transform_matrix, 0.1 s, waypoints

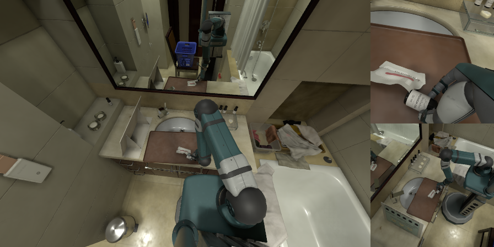R 353 180 809, -14 47 -87, 92 -27 -29, 12, tips 15 29 124, 16 67 125, 6 44 63. Base. Head 8 55. Camera 12 183 1755, 57 8 -82, 14 -99 0
matrix: 0.373 0.917 -0.143 0.353 0.843 -0.271 0.465 0.180 0.388 -0.294 -0.874 0.809; gripper: 0.012; thumb: 0.015 0.029 0.124; index: 0.016 0.067 0.125; middle: 0.006 0.044 0.063
base: 0.000 0.000 0.000
head: 0.140 0.959

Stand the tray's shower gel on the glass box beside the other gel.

matrix: 0.414 0.903 -0.116 0.355 0.820 -0.315 0.477 0.162 0.395 -0.293 -0.871 0.809; gripper: 0.000; thumb: 0.016 0.035 0.123; index: 0.016 0.061 0.123; middle: 0.006 0.044 0.064
head: 0.140 0.957
